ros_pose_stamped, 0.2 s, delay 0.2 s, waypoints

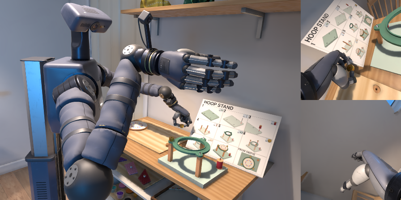R 428 -469 555, 99 -14 0, -13 -99 -7, 96, tips 15 -12 123, 21 106 124, 4 106 125, -13 107 122, -28 104 102. L 547 244 118, 0 0 -100, -99 12 0, 10, tips 18 -29 106, 18 -63 108, 7 -45 63, -10 -43 56, -22 -42 51. Base. Camera 227 -932 600, 11 96 -26, 99 -10 4
right_pose: {position: {x: 0.4277, y: -0.4693, z: 0.5553}, orientation: {x: 0.703, y: -0.072, z: 0.707, w: 0.024}}
right_gripper: {position: 0.0960}
right_thumb: {thumb_x: 0.0149, thumb_y: -0.0120, thumb_z: 0.1231}
right_index: {index_x: 0.0211, index_y: 0.1057, index_z: 0.1242}
right_middle: {middle_x: 0.0039, middle_y: 0.1063, middle_z: 0.1253}
right_ring: {ring_x: -0.0125, ring_y: 0.1067, ring_z: 0.1216}
right_little: {little_x: -0.0282, little_y: 0.1044, little_z: 0.1022}
left_pose: {position: {x: 0.5467, y: 0.2441, z: 0.1184}, orientation: {x: 0.665, y: -0.747, z: 0.001, w: 0.002}}
left_gripper: {position: 0.0098}
left_thumb: {thumb_x: 0.0177, thumb_y: -0.0295, thumb_z: 0.1064}
left_index: {index_x: 0.0176, index_y: -0.0634, index_z: 0.1083}
left_middle: {middle_x: 0.0067, middle_y: -0.0451, middle_z: 0.0630}
left_ring: {ring_x: -0.0099, ring_y: -0.0432, ring_z: 0.0556}
left_little: {little_x: -0.0218, little_y: -0.0422, little_z: 0.0506}
base: {forward: 0.0000, left: 0.0000, turn_left: 0.000}

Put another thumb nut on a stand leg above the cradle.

right_pose: {position: {x: 0.4277, y: -0.4690, z: 0.5551}, orientation: {x: 0.703, y: -0.071, z: 0.707, w: 0.024}}
left_pose: {position: {x: 0.5782, y: 0.1604, z: 0.1384}, orientation: {x: 0.748, y: -0.664, z: 0.002, w: 0.003}}
left_gripper: {position: 0.0000}
left_thumb: {thumb_x: 0.0174, thumb_y: -0.0353, thumb_z: 0.1032}
left_index: {index_x: 0.0191, index_y: -0.0540, index_z: 0.1038}
left_middle: {middle_x: 0.0067, middle_y: -0.0443, middle_z: 0.0626}
left_ring: {ring_x: -0.0101, ring_y: -0.0435, ring_z: 0.0555}
left_little: {little_x: -0.0213, little_y: -0.0417, little_z: 0.0509}
base: {forward: 0.0001, left: 0.0000, turn_left: 0.000}
